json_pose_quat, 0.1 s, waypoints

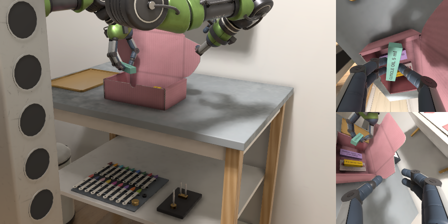R 493 -203 976, 64 69 -35, 66 -26 70, 41, tips 0 -30 145, 12 29 147, -12 29 147. L 477 76 868, -7 -22 -97, 92 -40 2, 19, tips 0 19 145, 12 -17 147, -12 -17 147. Base. Camera -609 -677 1170, 83 45 -34, 48 -88 2
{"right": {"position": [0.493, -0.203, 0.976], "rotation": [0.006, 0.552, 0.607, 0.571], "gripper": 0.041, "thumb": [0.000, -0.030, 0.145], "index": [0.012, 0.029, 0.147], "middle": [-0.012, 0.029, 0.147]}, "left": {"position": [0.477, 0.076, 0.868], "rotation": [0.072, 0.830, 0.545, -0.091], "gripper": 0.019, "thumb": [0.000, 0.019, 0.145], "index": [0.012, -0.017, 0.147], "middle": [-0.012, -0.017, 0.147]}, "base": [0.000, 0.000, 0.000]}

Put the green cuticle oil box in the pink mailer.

{"right": {"rotation": [0.007, 0.551, 0.610, 0.570], "index": [0.012, 0.028, 0.147]}, "left": {"position": [0.477, 0.037, 0.820], "rotation": [0.063, 0.851, 0.512, -0.100], "gripper": 0.005, "thumb": [0.000, 0.012, 0.143], "index": [0.012, -0.010, 0.145], "middle": [-0.012, -0.011, 0.145]}}
